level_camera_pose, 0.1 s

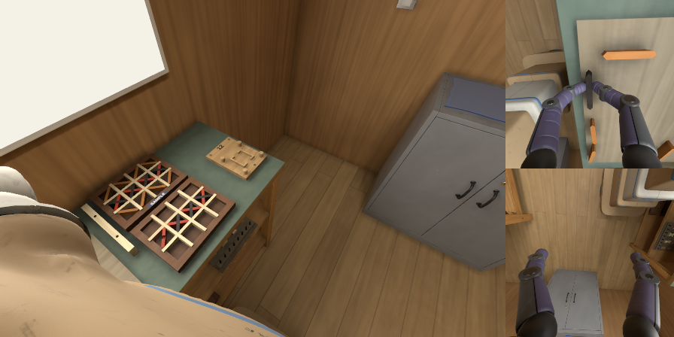R 451 348 -60, 0 100 0, -85 0 52, 126, tips 0 -74 146, 0 74 147. L -437 659 -115, 0 100 0, -83 0 56, 7, tips 0 11 147, 0 -13 147. Base. Head 31 49. Camera 691, 0 75 66, 100 0 0
R613587235500600500415500552126t500500500i500500500 L391665221500600500417500556007t500500500i500500500 B500500500 E500500

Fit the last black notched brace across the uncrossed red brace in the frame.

L391665221500600500417500556000t500479488i500532480
